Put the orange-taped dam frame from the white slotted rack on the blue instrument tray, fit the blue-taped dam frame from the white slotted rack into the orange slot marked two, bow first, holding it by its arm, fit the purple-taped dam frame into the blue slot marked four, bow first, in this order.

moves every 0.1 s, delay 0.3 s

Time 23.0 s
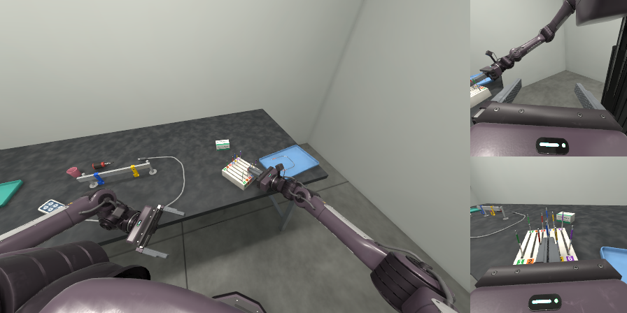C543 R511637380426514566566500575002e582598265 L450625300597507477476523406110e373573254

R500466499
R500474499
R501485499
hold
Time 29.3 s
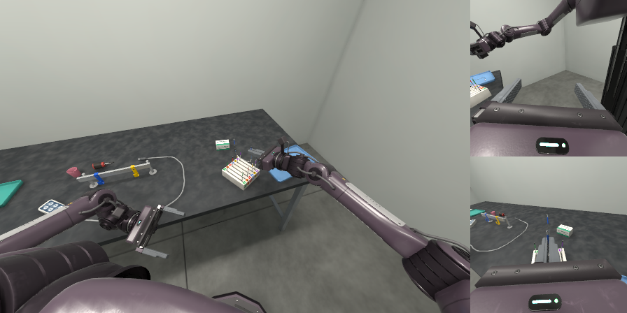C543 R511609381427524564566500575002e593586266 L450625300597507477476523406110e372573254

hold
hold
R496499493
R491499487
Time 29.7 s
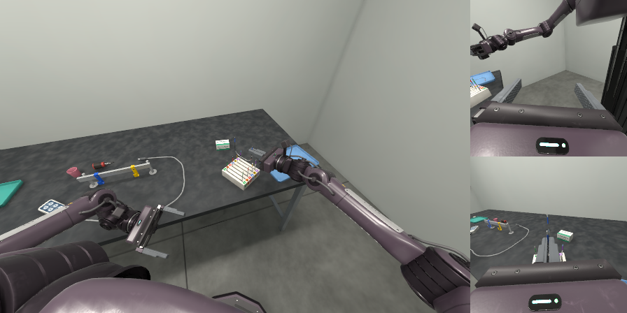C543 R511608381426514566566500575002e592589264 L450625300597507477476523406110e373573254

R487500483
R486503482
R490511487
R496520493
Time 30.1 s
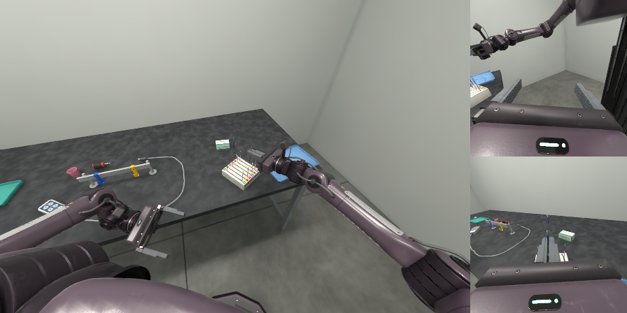C543 R510608379426514565566500575002e593590263 L450625300597507477476523406110e373573254

R499526497
R500527499
R500522499
R500515498
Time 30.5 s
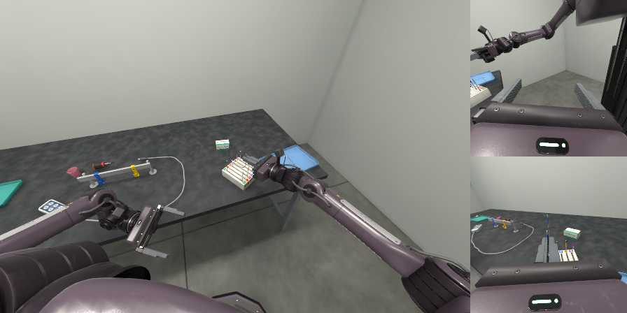C543 R505613373426514566566500575002e593593261 L450625300597507477476523406110e373573254

R501510498
R501506499
R501503499
hold
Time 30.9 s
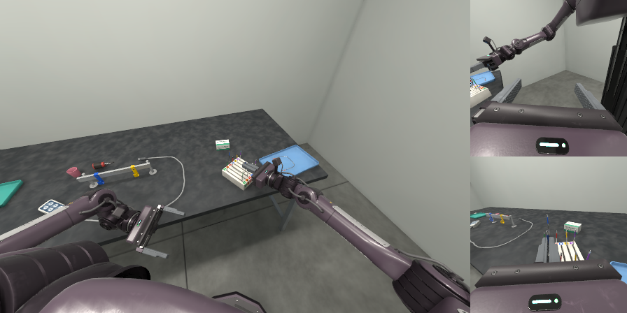C543 R504623373426514565566500575002e590596260 L450625300597507477476523406110e373573254

hold
hold
hold
hold
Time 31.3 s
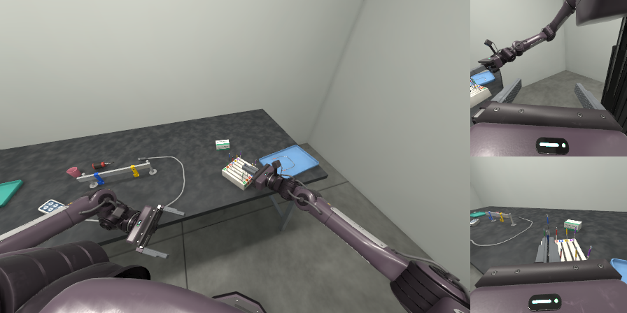C543 R505625373426514566566500575002e589597260 L450625300597507477476523406110e373573254

hold
R500500499501501500500
R500501499
R500504498
R500507499
R500511499
R501512498
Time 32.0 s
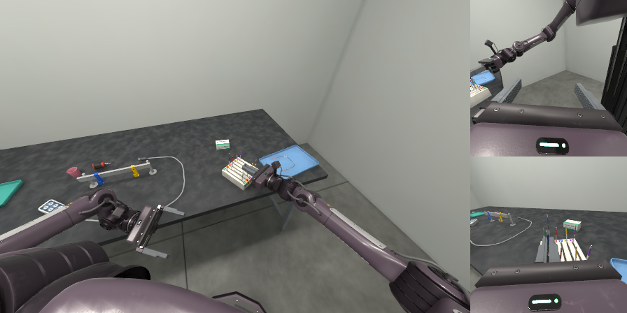C543 R505626373426513566567500574002e589597260 L450625300597507477476523406110e373573254

R501513498
R501514499
R500511499
R500507499
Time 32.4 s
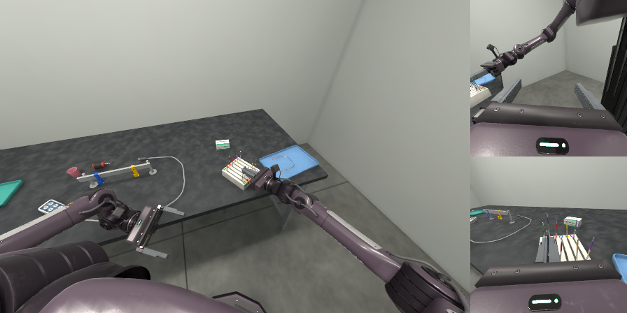C543 R504630373426513566567500574002e587598260 L450625300597507477476523406110e373573254

hold
R501500498500500500510
R501499498500500500507
hold
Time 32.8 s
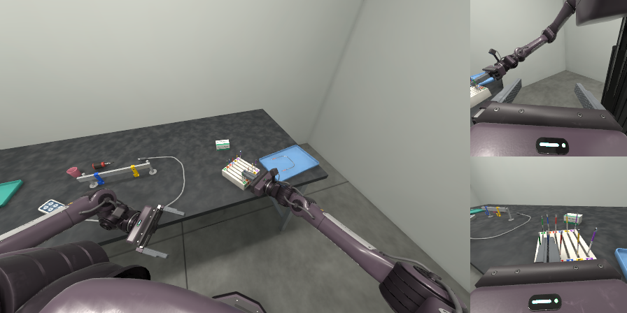C543 R504636373426513566567500574002e585600260 L450625300597507477476523406110e373573254

hold
hold
hold
hold
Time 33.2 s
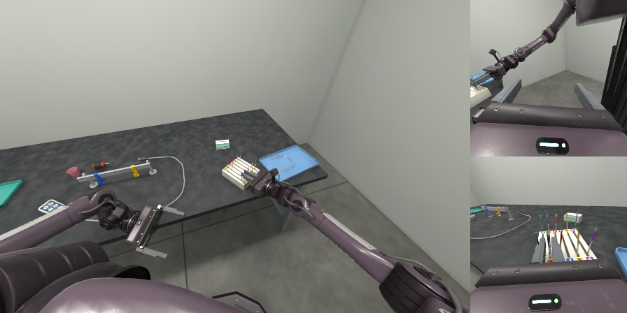C543 R505636373426513566567500574012e585600260 L450625300597507477476523406110e373573254

hold
R506499494
R512499489
R515499489
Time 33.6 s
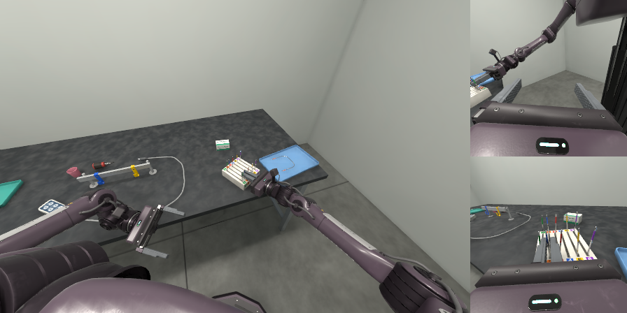C543 R505636373426513566567500574007e585600260 L450625300597507477476523406110e373573254

R514500494
R515502506
R517504517
R519506523
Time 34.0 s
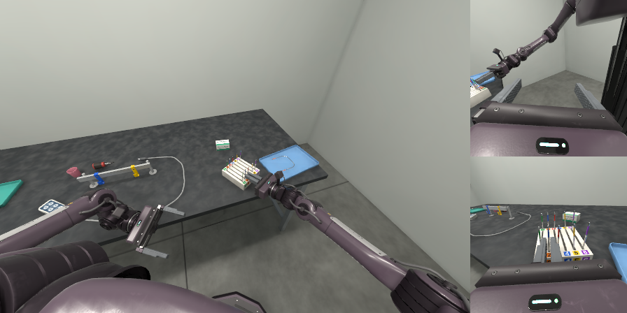C543 R509636370426513566567500574007e589600257 L450625300597507477476523406110e373573254

R521507524
R518505520
R514503514
R509502508
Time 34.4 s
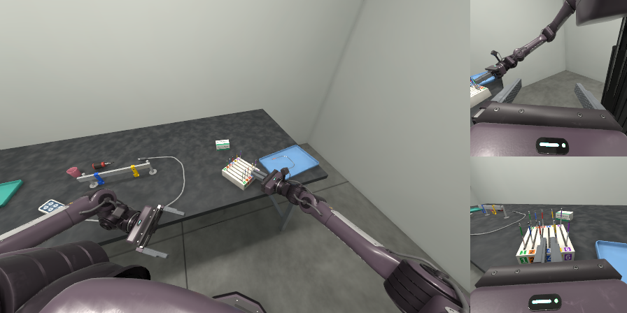C543 R517638378426513566567500574007e587598261 L450625300597507477476523406110e373573254

R506500505
hold
hold
hold
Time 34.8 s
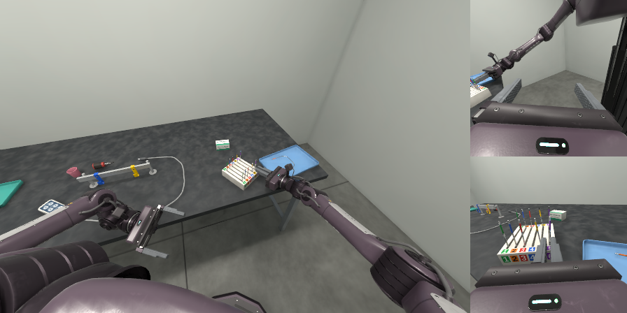C543 R522640384426513566567500575007e582595267 L450625300597507477476523406110e373573254

hold
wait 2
R497499502
R494499504500499500500
R492499505
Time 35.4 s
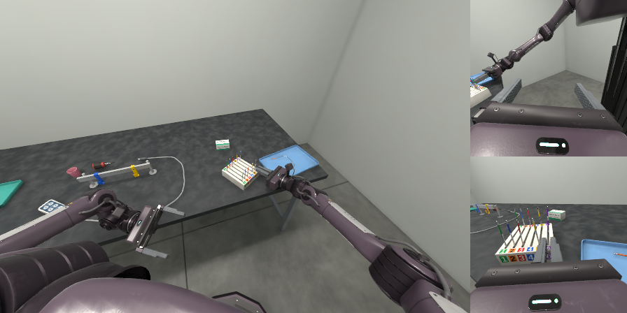C543 R523640385426513566567500574007e581595267 L450625300597507477476523406110e373573254

R492499506
R494499504
R496499502
hold
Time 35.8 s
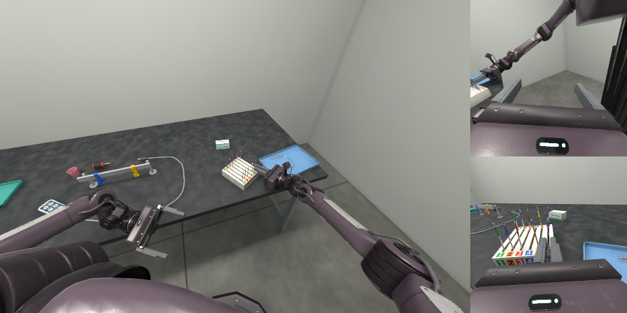C543 R520641387426513565566500575007e578594270 L450625300597507477476523406110e373573254

R499498498
R500499497500500500493
R500499498
hold
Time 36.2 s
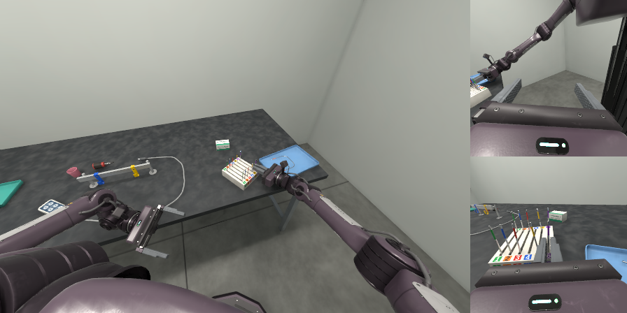C543 R518640388426513565566500575007e575594272 L450625300597507477476523406110e373573254

hold
hold
hold
hold
hold
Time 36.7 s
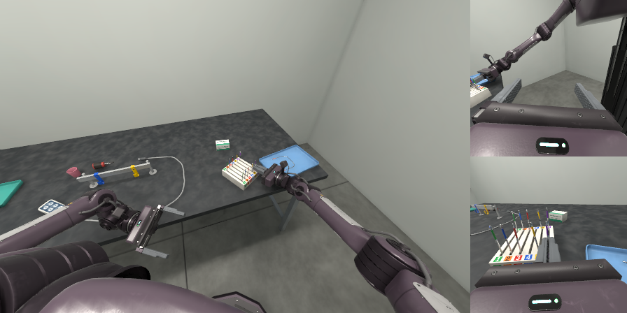C543 R518640388426514565566500575003e575594272 L450625300597507477476523406110e373573254

hold
R501492498
R501485498
R501477498
R501471499
R500464499
R500462498e514493497
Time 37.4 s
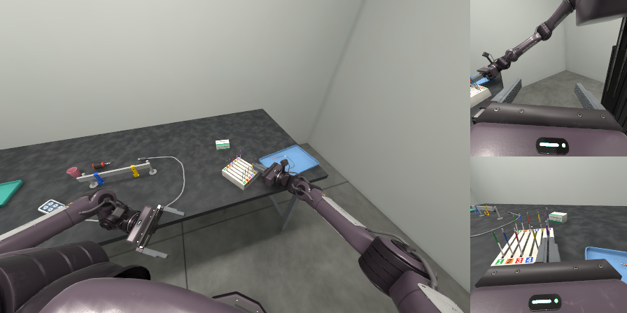C543 R518638388426514565566500575002e577593271 L450625300597507477476523406110e373573253

R500467498
R500473499
R501479499
R501485498
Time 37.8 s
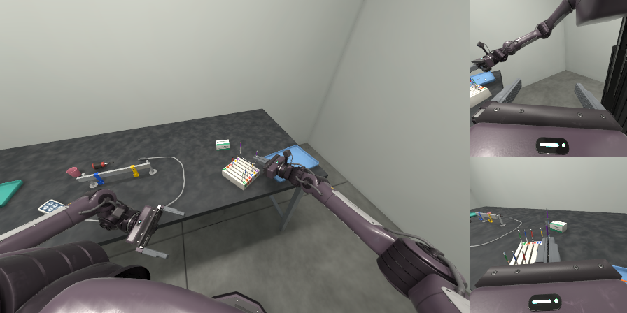C543 R518625388426514566566500575002e585590269 L450625300597507477476523406110e373573254

R500489498
R501492499
hold
hold
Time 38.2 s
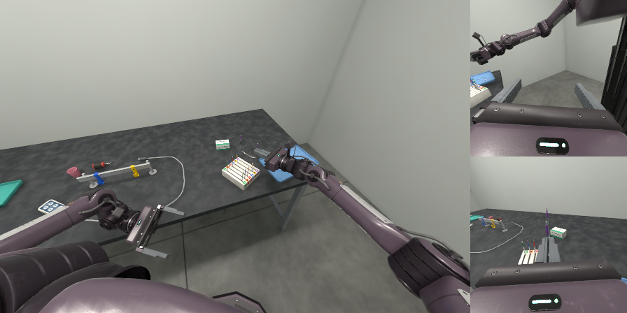C543 R518615388426514565566500575002e588588268 L450625300597507477476523406110e373573254

hold
R495498493
R490499487
R487500483
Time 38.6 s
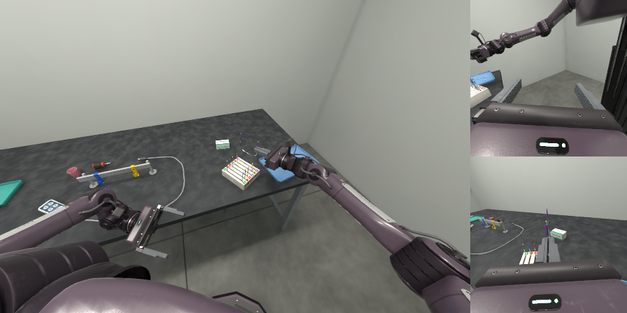C543 R518612388426514565566500575002e589587269 L450625300597507477476523406110e373573254

R486503482
R491511487
R496520493
R498526497
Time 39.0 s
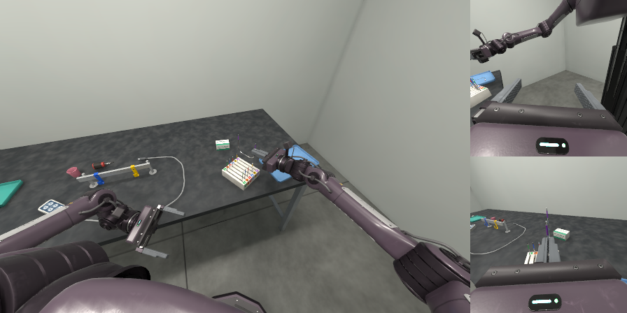C543 R514612384426514565566500575002e590589266 L450625300597507477476523406110e373573254

R500527499
R501522498
R500515498
R500510498
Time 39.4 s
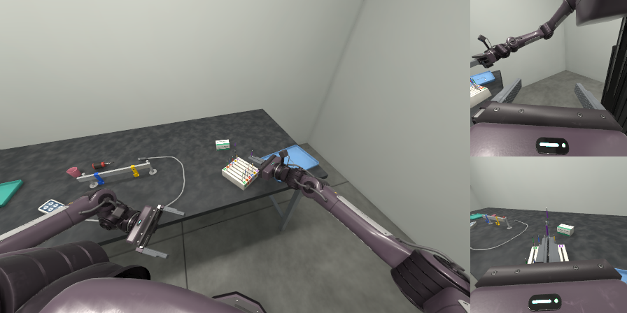C543 R511621381426514565566500575002e589593264 L450625300597507477476523406110e373573254

R501507499
R501503499
hold
hold
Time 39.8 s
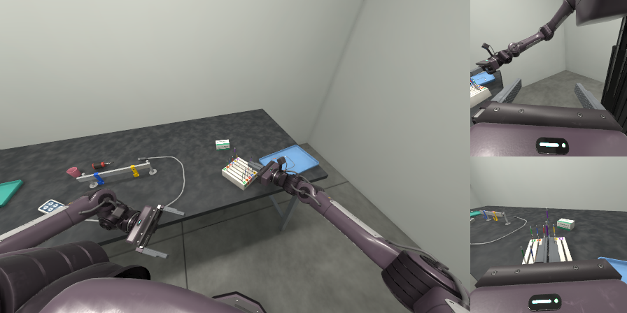C543 R511628381426513565566500575002e586595264 L450625300597507477476523406110e373573254

hold
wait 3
R500501499500501500500
R500503499
R499505499
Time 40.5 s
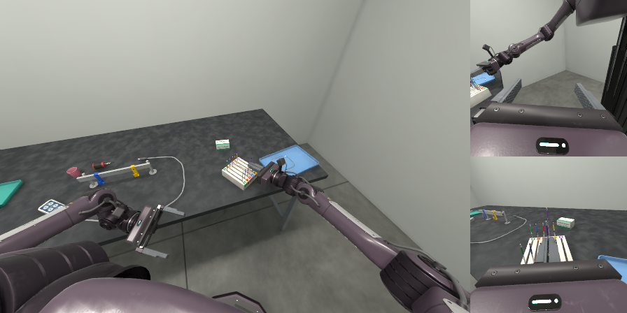C543 R511630381426514565566500575002e586595265 L450625300597507477476523406110e373573254

R500506499
R501509499
R501512499
R500514498
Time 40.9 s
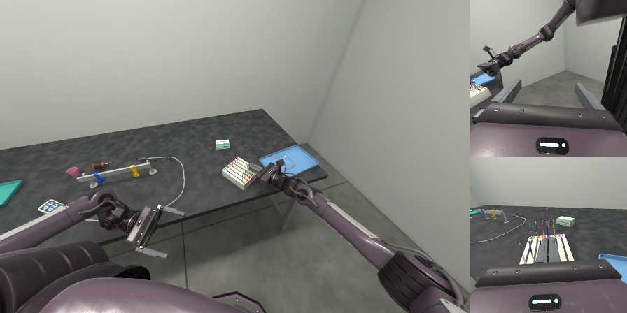C543 R511632381426514566567500575002e585596265 L450625300597507477476523406110e373573254

R500514498
R501511499
R501507499
hold
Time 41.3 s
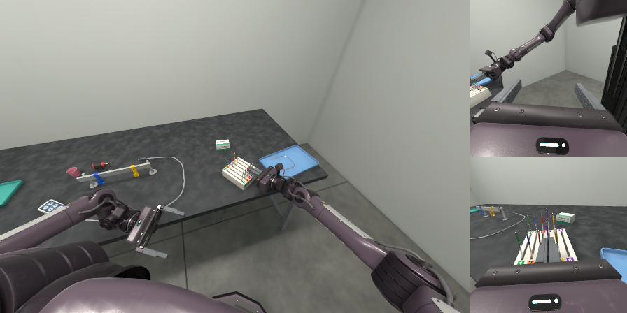C543 R511637381426514566567500575002e582597265 L450625300597507477476523406110e373573254

R501500498500500500510
R501499499500500500507
hold
hold
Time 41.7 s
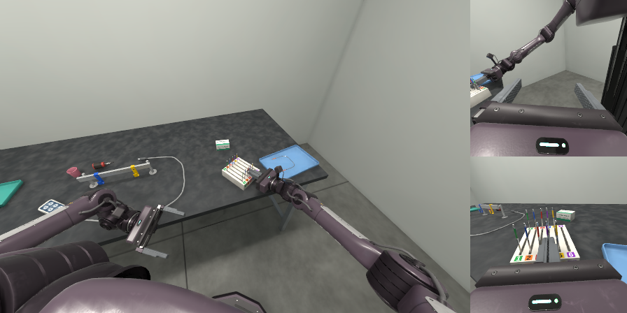C543 R511640381426514566567500575002e580598266 L450625300597507477476523406110e373573254

hold
hold
hold
hold
R506499493
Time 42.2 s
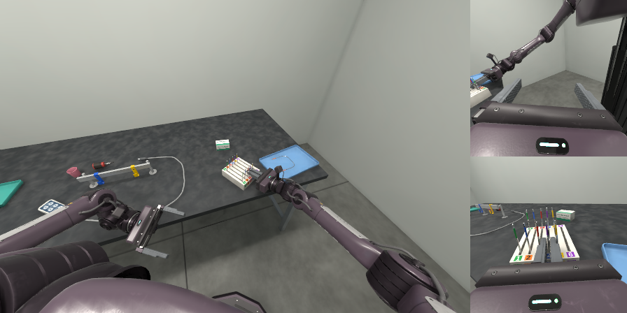C543 R511640381426514566567500575007e580598266 L450625300597507477476523406110e373573254

R512498488
R515494486
R515488486500500500540
R515478486500500500540
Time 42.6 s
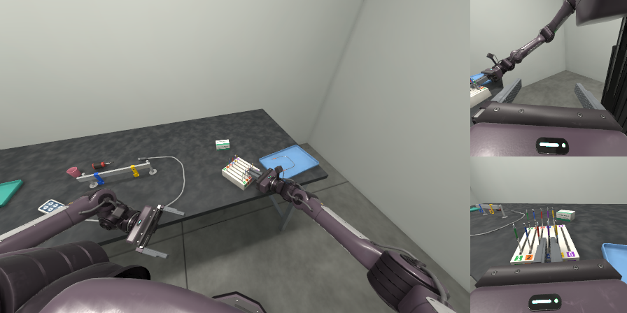C543 R511640381426514566567500575007e581598265 L450625300597507477476523406110e373573254

R514469486500500500540
R513467487500499500540
R512470489500499500540
R509476492501500500540
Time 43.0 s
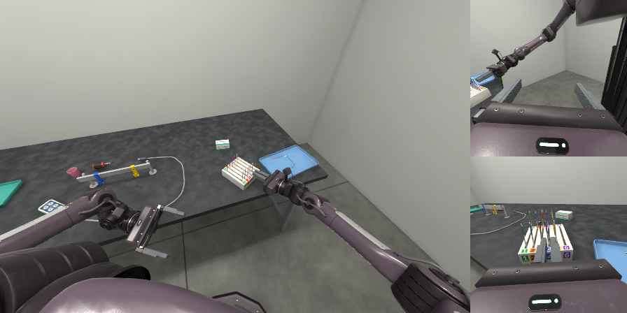C543 R518637375426514566567500574007e591597259 L450625300597507477476523406110e372573254

R507482493500500501540
R505488495500500501540
R503492497501500500540
R502496498500500500540
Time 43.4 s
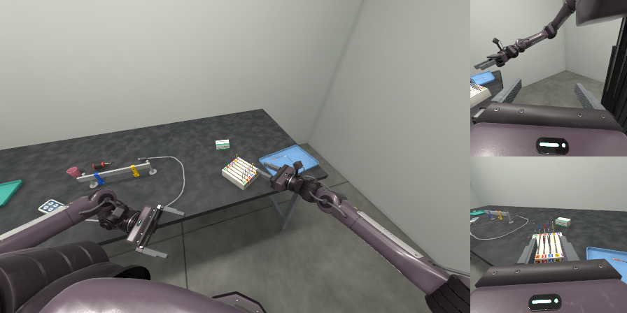C543 R523623370426514566567500574047e600592253 L450625300597507477476523406110e372573254

R501498498500499500530
R500499498
hold
hold
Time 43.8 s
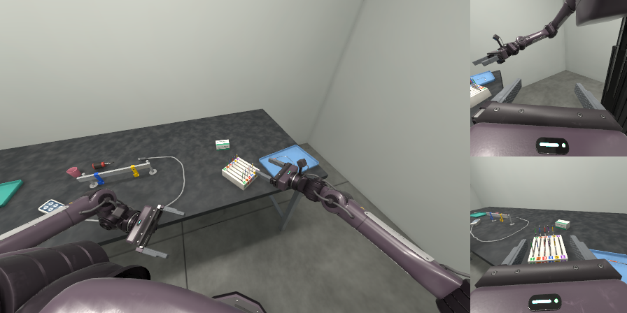C543 R525619369426514566567500574094e602591252 L450625300597507477476523406110e372573254

hold
hold
hold
hold
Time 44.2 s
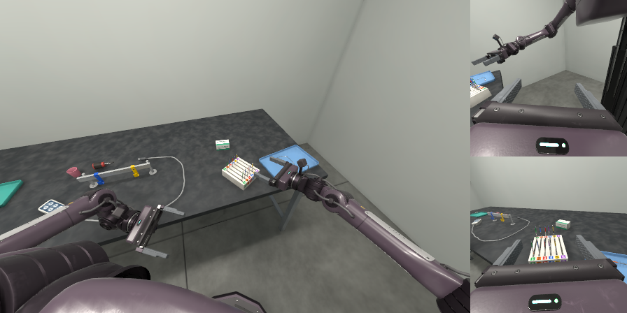C543 R525619369426514566566500575110e602591252 L450625300597507477476523406110e372573254

hold
hold
hold
hold
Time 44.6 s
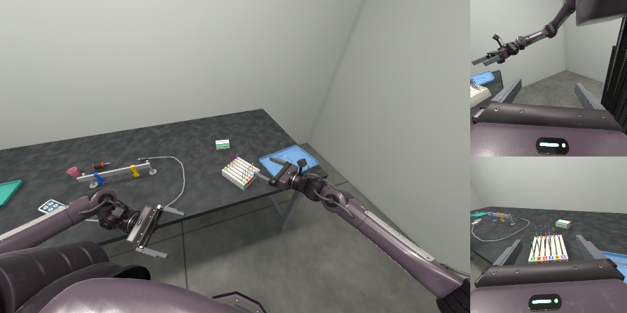C543 R525619369426514566566500575110e602591252 L450625300597507477476523406110e372573254

done
